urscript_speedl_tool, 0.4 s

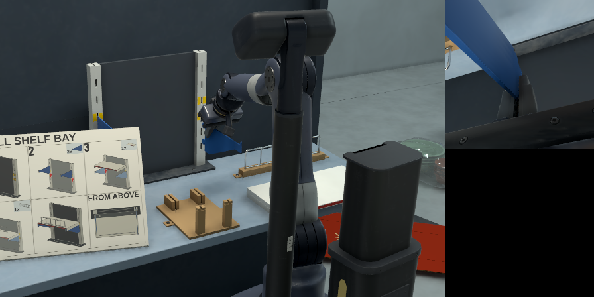R -20 746 1913, -31 79 53, -87 0 -49, 3. Camera 923, 1 38 92, 100 -2 0

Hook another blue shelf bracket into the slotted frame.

speedl(in_tool([-0.152, -0.123, 0.032, 0.00, 0.00, 0.00]), a=5)
rq_move(255)
